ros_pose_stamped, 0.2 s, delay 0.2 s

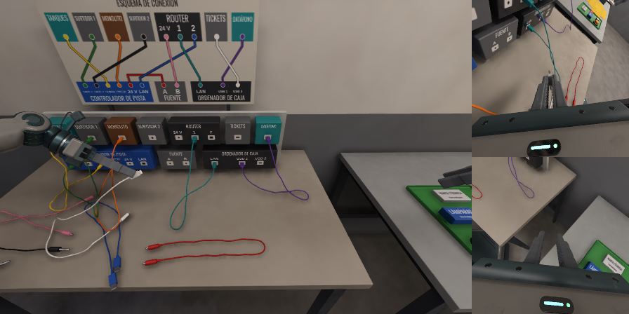R 513 -550 244, 47 33 -82, 58 -82 0, 30. L 615 333 181, 7 -76 -65, -68 -51 52, 9. Base. Head 0 36. Camera 139 -1 589, 81 0 -59, 0 -100 0
right_pose: {position: {x: 0.5128, y: -0.5502, z: 0.2444}, orientation: {x: -0.909, y: -0.288, z: -0.286, w: 0.091}}
right_gripper: {position: 0.0296}
left_pose: {position: {x: 0.6154, y: 0.3329, z: 0.1806}, orientation: {x: 0.849, y: -0.321, z: 0.186, w: 0.377}}
left_gripper: {position: 0.0088}
base: {forward: 0.0000, left: 0.0000, turn_left: 0.000}
head: {pan: -0.002, tilt: 0.628}

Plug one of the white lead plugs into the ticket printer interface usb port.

right_pose: {position: {x: 0.5128, y: -0.5501, z: 0.2444}, orientation: {x: -0.909, y: -0.288, z: -0.286, w: 0.092}}
left_pose: {position: {x: 0.6654, y: 0.2273, z: 0.2104}, orientation: {x: 0.848, y: -0.083, z: 0.163, w: 0.498}}
left_gripper: {position: 0.0000}
base: {forward: 0.0001, left: 0.0000, turn_left: 0.000}
